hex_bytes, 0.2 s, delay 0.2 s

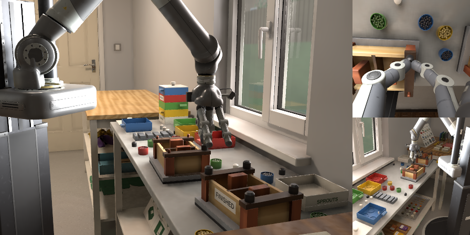R 96 277 1129, 0 100 -1, 25 -1 -97, 0, tips 0 -12 176, 30 125 157, 0 9 179, -30 125 157. Base. Camera 1176, 0 18 98, 100 0 0

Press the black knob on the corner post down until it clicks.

8037F585C800800800FFF8008008008007F18108008008008007EF812800800800
